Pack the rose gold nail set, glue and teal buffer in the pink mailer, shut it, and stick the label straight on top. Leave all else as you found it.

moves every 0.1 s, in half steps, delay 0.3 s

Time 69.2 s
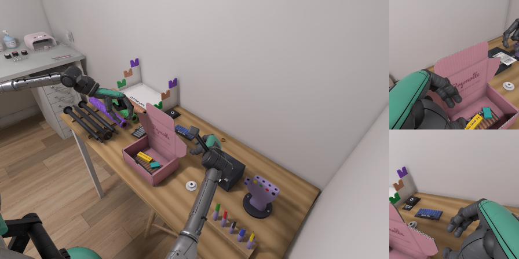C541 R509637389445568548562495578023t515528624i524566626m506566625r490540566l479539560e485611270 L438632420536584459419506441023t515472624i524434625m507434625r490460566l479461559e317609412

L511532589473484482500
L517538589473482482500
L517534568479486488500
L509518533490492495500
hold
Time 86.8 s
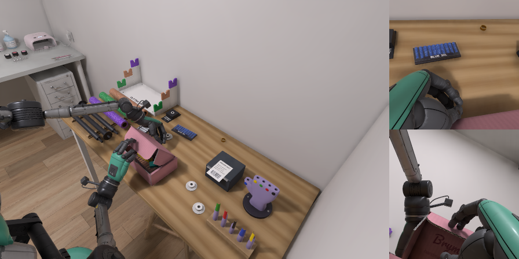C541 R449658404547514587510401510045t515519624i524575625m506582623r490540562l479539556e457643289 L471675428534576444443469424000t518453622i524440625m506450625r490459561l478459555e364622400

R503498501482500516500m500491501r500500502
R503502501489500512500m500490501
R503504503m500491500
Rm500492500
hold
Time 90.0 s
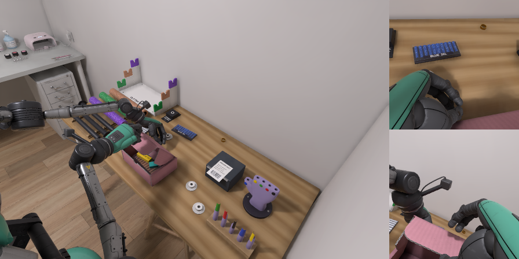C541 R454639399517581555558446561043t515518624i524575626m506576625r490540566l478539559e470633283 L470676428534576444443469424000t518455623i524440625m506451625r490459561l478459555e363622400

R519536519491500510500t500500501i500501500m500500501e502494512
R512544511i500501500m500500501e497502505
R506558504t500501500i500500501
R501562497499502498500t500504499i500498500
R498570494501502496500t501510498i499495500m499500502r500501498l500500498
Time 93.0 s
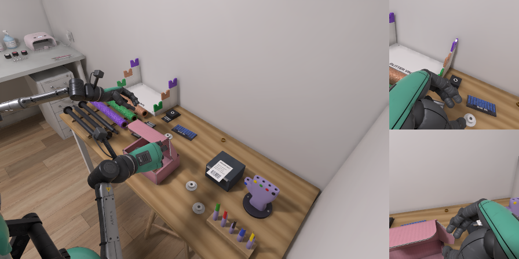C541 R477634378496567574595480524022t515528624i523566625m506565625r490540566l479539560e473627255 L437636439579561499499499400022t515472624i524434626m506434625r490460566l479461559e318625404

R558520521515522527500e491518518 L487510473
R539516516510516518500
R518506509504506507500
hold
hold
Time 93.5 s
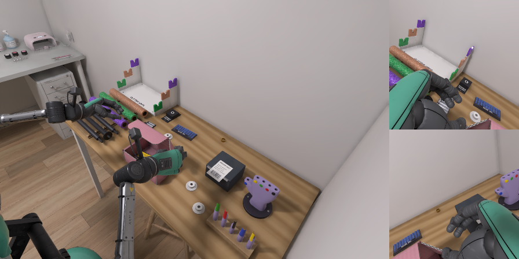C541 R490638383495556582600498507023t515528624i523566625m506566625r490541566l478539560e470632258 L431639429582556510510502401022t515472624i524434626m506434625r490460566l479461559e310631396

hold
hold
R487520500505508496500 L503520491505494496500
R475538502511514494500 L506538479510488492500e508532472
R473542509511514494500 L513544477508490491500
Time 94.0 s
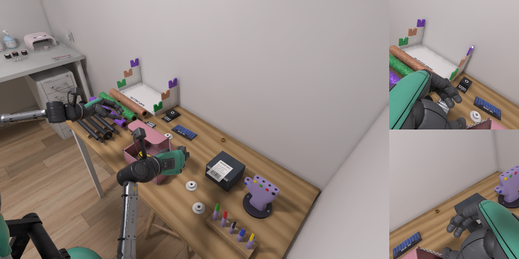C541 R490638383495556583600499507023t515528624i523566625m506566625r490541566l478539560e470632258 L431639429582556510510502401022t515472624i524434626m506434625r490460566l479461559e310631396

R480534517509512495500 L523536486506494494500
R490528527 L529528499503496497500
R498524532 L532522506
R503520535 L534520508
R503518533 L532518506
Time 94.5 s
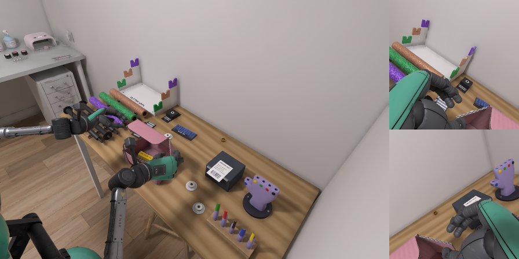C541 R486648388506550587600494497023t515527624i523566625m506566625r490541566l478539560e461641262 L436649426584550519518508402022t515472624i524434626m506434625r490460566l479461559e315639390

R501510521e500500519 L518510502
hold
hold
Rt500503500i500498500m500497500 Lt500497500i500504499m500502500
Rt500505500i500496500m500495500 L500500500t500495500i500506499m500504500
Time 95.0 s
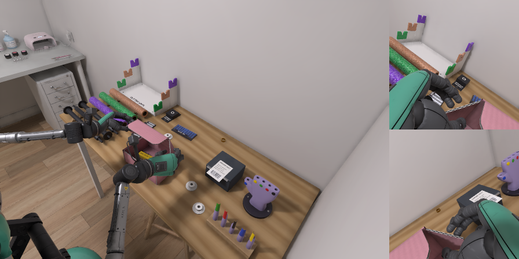C541 R487651393506550587600494497023t515527624i523566625m506566625r490541566l478539560e460642268 L441652427584550519518507402022t515472624i524434626m506434625r490460566l479461559e321641389

Rt500505500i500496500 Li500506500m500504500
Rt500505500i500495500m500495500 Lt500496500i500504500m500504500
Rt500504500i500495500m500495500 Lt500496500i500504500m500504500
Rt500504500i500495500m500495500 Lt500496500i500505500m500504500
Rt500504500i500495500m500501500 Lt500496500m500504500
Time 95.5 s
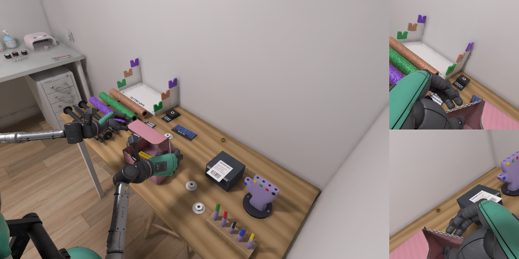C541 R487651393506550587600494497012t515534624i524560625m506560625r490541566l478539560e460642268 L441652427584550519518507402011t515466624i524441625m506439625r490460566l479461559e321641389

Rt500504500i500495500 Lt500496500i500505500m500505500
Rt500504500i500495500 Lt500496500i500505500m500505500
Rt500505500i500495500 Lt500495500m500505500
Ri500499500m500499500 Lt500495498i499502499m500501499
Rt500507497i499495498m500495498r500500499l501500499 Lt501487495i498506497m500504497r500500497l500500498
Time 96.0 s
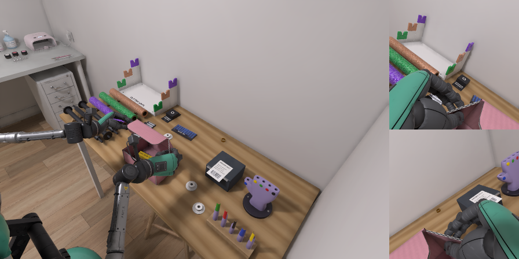C541 R487651393506550587600494497003t515539625i524554626m506560625r490541566l478539560e460642268 L441652427584550519518507402001t515462625i524447626m506445626r490460566l479461559e321641389

Rt501515494i497491496m499492497r500500497l501500497 Lt502480491i497509495m499508495
Rt502520491i497488495m499491496 Lt503480491i497510495m499509495r500500497l501500497
Rr500500497l501500497 Li498511495m499510495r500500497
Ri497488495m500492497r500500497l501500497 Li498511496r500500497l501499498
Lt503480492r500500497l500500498
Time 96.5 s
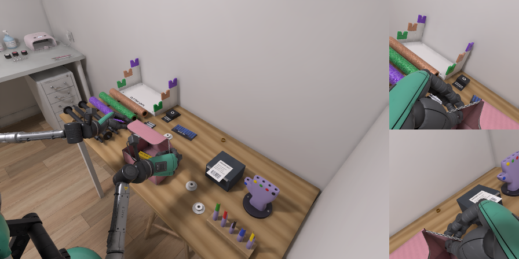C541 R487651393506550587600494497000t515541624i524553626m506557624r490540564l479539558e460642268 L441652427584550519518507402000t514459624i523447625m506445625r490460563l479461557e321641389

Rr500500497l500500498 Li497510496r500500497l500500498
Rr500500497l500500498
L502498499500498500500r500499497l500499498
R503494509496506501500r500501498l500501498 L509494503496486501500
R506486517493512504500 L516488505491476503500
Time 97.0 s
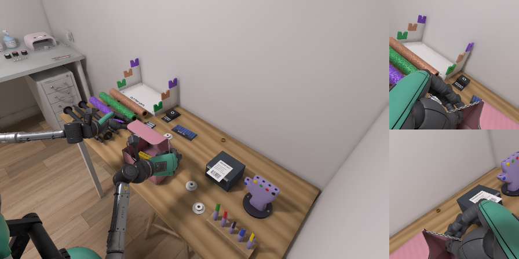C541 R487651393506550587600494497000t515542624i523553626m507556625r490540559l479539554e460642268 L441652427584550519518508402000t514460624i524448625m505446625r490460559l479460554e321641389

R503486520494514506500 L521488499491472503500r500499499l500499498e566516488
R495490516496514506500i498487495r499501499l500501499 L519492494494474502500
R480498511499512503500 L516498480498482501500
R468502506502508499500 L513502470502490499500i497512495r499499499
R465510501505504496500i495485494m499494497r500501499l500501499 L510508467503494497500
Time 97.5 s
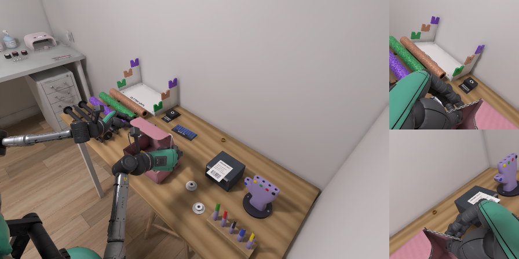C541 R487649396513554583599498486000t515542624i525554626m507555624r490541557l479541552e458644276 L445650428578553533537503407000t515459624i524447626m505446624r490458557l478459551e333644386

R466512499507502496500i495486494m499496498 L506512468504498494500m500506497r499499499l500499500
R470518493509498495500 L501520470506500494500
R473524488508496493500 L494524470508502493500
R474528486508496493500e492504471 L492530471508504493500
R477530487509496495500e493504473 L494532475508506493500t499480492
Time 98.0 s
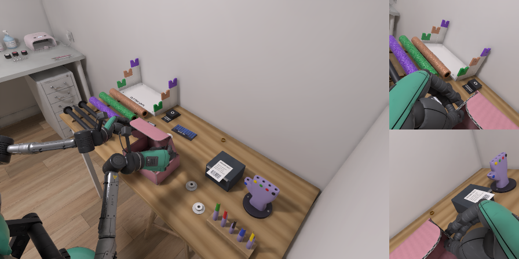C541 R482651395519549585598495481000t517541624i524557627m506554624r490542556l478542551e453647276 L445652422578549539542505410000t517460624i525444626m505447624r489457556l478458551e336647381

R479534488509494495500e493504473 L494534477509506495500
R481538487508494493500 L494538481509506495500
R485538488508492493500 L495538485509508495500e477498499
R488536489506490494500 L494536489507510496500e478496503
R492524494t500519492i496482493m500497498 L497526492504508499500
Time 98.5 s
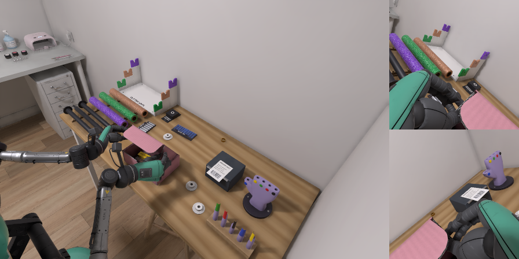C541 R478658390522539589598489481000t517541624i524558627m506555624r490542556l478542551e451648269 L441659417581539543542511410000t516460624i525444626m506447624r489457556l478458551e329649378

Lt499479491m500505498
R496508501
hold
R497506503 L504506499
R499498504494496502500t499520492m500498500 L507498502495504504500
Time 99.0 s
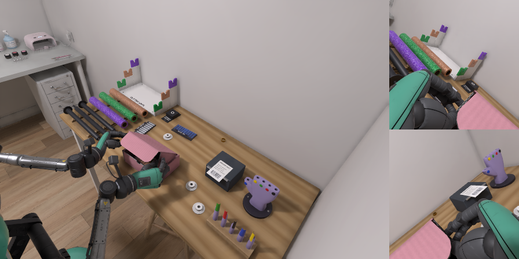C541 R477661389520536591598487483000t517541624i524558627m506554624r490542556l478542551e450648266 L440662416583536542540513409000t516461625i525444626m506447624r489457556l478458551e326648378

R501490508493496504500t499515494i497486495m500499500 L508492504494504506500t499484494i497512496m500503499
R501492508t500505498i499495499 L507492502t500494498i499504498m500501499
Rt501500500i500501500m500501500 Lt500501500i500499500m500499500
Rt500499500i500501500m500502500 L503500497t500501500
Rt500498500i500501500m500502500 Lt500502500i500499500m500498500
Rt500497500i499501500m500503500 Lt500502500i499499500m500497500
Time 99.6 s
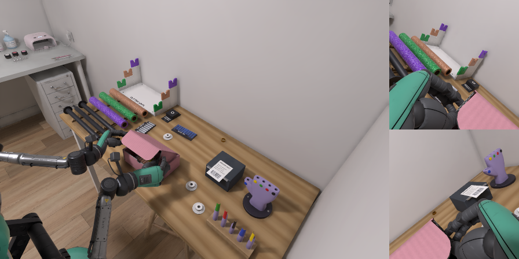C541 R478660390519539590598489484002t517539625i525559628m506555624r490542556l478542551e451648266 L441661417583539541539512409002t517462625i525442627m506447624r489457556l478458551e327648379

Rt500494500i499505499m500506500r500499501l500499501 Lt499505500i499496499m500494500r500501501l500501501
Rt499492500i499508499m500508501r500497503 Lt499507500i499493499m500492501r501503503l501502504
Ri499506498m500505501r500498506l501498505 Li499495498r500502506l500501503
Rt499496500i500500498l501499503 Lt499503500i499498499r500501504l501502505
Rt499499500i500496499l500499503 Li499502499r500500503l500500503
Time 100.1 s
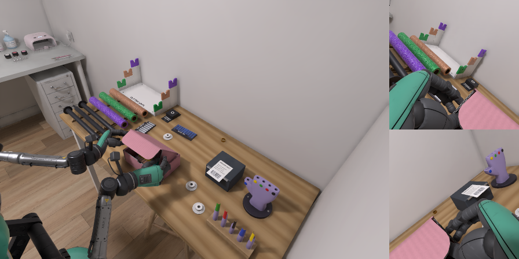C541 R477660390518539590598489485015t517534625i524566627m506562624r490541557l478541552e451648266 L441661416583539540538512408014t516467625i525436626m506440625r490459557l478459552e327648379

Ri500496500r500500502l500499504 Li500502500r500500502l500500503
R498498494i500496500r500500502 L497498497i500502500r500500502l500500502
R486496477i500496499r500500502l501500503 L482498483i500502501r500500502
R477494457i500496499r500500502 L465494470i500503500r500500502l501500501
R490482438r500500502e512482441 L442484473r500500502l501500501e448490501
